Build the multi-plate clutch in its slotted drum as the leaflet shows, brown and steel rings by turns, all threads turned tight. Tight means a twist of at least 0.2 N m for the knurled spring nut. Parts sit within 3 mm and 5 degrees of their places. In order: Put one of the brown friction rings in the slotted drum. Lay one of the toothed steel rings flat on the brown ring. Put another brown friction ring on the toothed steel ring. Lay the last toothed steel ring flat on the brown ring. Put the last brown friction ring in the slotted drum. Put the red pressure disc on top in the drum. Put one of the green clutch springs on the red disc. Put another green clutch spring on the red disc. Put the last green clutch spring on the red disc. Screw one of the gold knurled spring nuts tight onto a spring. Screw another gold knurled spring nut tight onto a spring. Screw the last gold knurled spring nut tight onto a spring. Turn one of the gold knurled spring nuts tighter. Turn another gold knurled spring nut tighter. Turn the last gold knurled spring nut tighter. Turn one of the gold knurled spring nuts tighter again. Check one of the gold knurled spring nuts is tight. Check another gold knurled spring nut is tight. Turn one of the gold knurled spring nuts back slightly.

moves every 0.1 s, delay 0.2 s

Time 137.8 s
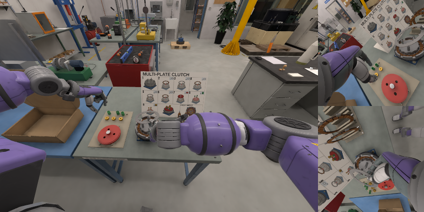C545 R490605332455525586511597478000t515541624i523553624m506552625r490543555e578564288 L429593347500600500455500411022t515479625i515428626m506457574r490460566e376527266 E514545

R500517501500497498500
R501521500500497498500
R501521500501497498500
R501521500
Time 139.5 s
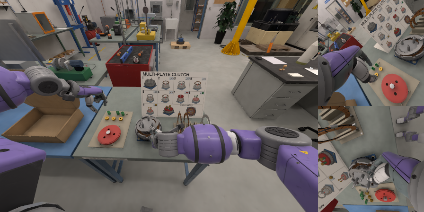C545 R490621333451525583517597480000t515537624i523553624m506552625r490543555e577570285 L429593347500600500455500411022t515479625i515428626m506457574r490460566e376527266 E514545

Rt499490500i500501500m500501500
Rt498495501
Ri500499500
Rt499501501m500499500
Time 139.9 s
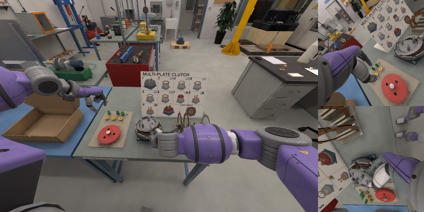C545 R490621332451525583517597480015t515523623i523554624m506552625r490543555e577570285 L429593347500600500455500411022t515479625i515428626m506457574r490460566e376527266 E514545

hold
Rt500501500
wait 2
R501501499
R502501498
R503503496
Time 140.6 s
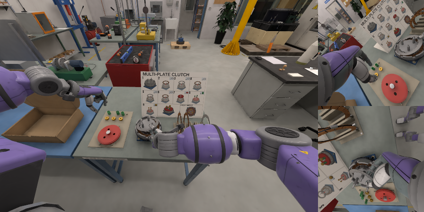C545 R490621332451525583517597480014t514524624i524553625m506552625r490543555e577570285 L429593347500600500455500411022t515479625i515428626m506457574r490460566e376527266 E514545

R504504494
R505505492
R506505490
R507503488499501501500m500501500
